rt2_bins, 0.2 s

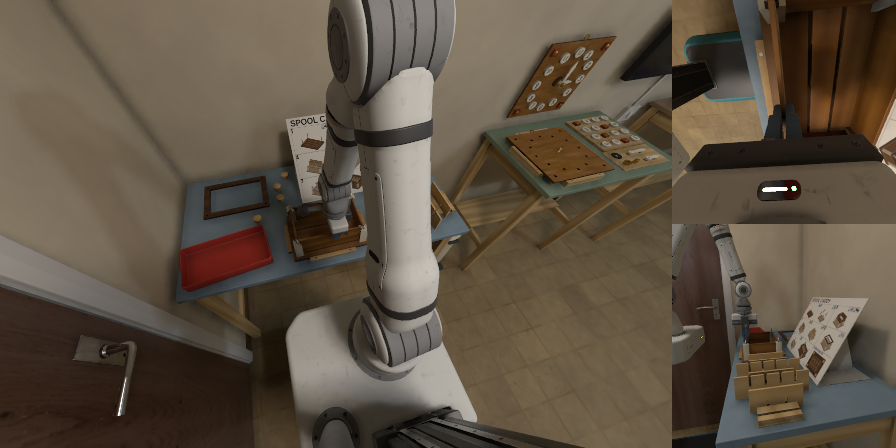R 389 28 79, 0 0 -100, 100 0 0, 5. Base. Camera -7 132 738, 54 -15 -83, -26 -97 0

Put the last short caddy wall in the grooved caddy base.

0 128 128 123 128 128 128 254 128 128 128
